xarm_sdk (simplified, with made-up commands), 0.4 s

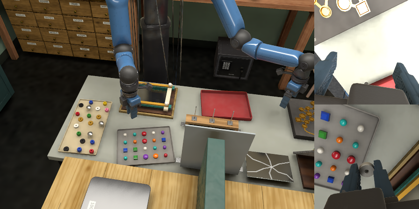R 503 -212 128, 4 -1 -100, -91 -41 -3, 25. L 548 529 137, 0 0 -100, 57 -82 0, 94. Base. Camera 1338 -244 1078, -67 12 -73, 17 99 0
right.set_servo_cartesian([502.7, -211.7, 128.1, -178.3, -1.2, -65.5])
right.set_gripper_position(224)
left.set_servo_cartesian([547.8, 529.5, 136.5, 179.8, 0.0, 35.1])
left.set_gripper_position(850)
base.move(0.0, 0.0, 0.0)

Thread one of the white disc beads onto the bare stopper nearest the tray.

right.set_servo_cartesian([509.1, -111.7, 145.5, -175.5, -1.2, -60.3])
right.set_gripper_position(148)
left.set_servo_cartesian([547.7, 529.4, 136.6, 179.7, -0.1, 35.1])
base.move(0.1, 0.0, 0.0)
